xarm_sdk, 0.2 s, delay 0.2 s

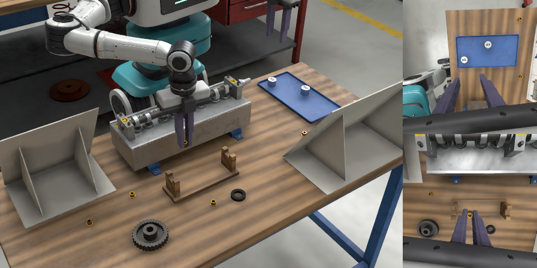R 496 -285 151, 1 0 -100, 25 97 0, 12. L 320 240 226, 0 0 -100, 100 1 0, 50. Base. Camera 1321 -900 995, -61 49 -62, 63 78 0
right.set_servo_cartesian([496.4, -285.2, 150.9, 180.0, 0.9, 165.3])
right.set_gripper_position(81)
left.set_servo_cartesian([320.0, 239.6, 226.3, -179.9, 0.0, 90.7])
left.set_gripper_position(330)
base.move(0.0, 0.0, 0.0)

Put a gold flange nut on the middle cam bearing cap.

right.set_servo_cartesian([420.3, -221.9, 177.6, 180.3, 0.1, 207.9])
right.set_gripper_position(0)
left.set_servo_cartesian([319.9, 239.6, 226.3, -180.0, 0.0, 90.7])
base.move(-0.1, 0.0, 0.0)
